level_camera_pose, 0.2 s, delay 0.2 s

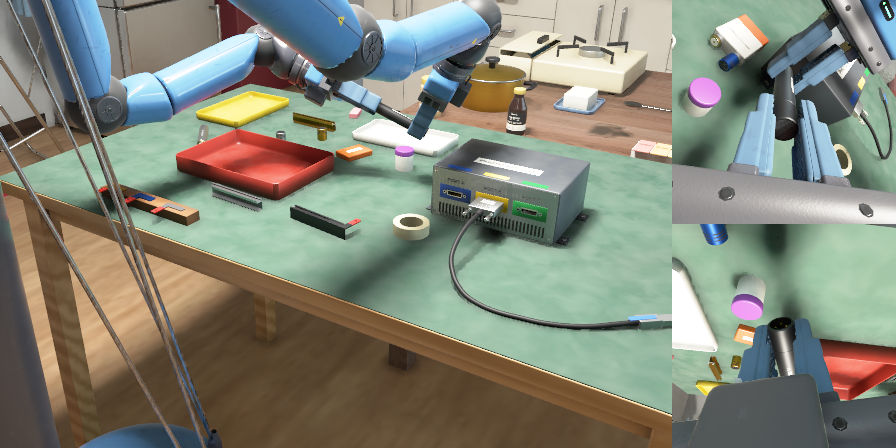R 145 435 1249, -34 90 28, -34 16 -93, 19. L 63 400 1273, 88 41 -25, -3 -47 -88, 19. Base. Camera 541, 0 45 89, 100 0 0
R536609562466590528466516407019 L516600568588541475497453412019 B500500500

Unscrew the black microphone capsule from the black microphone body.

R537609562466590528466516407000 L516600568588541476488470405030
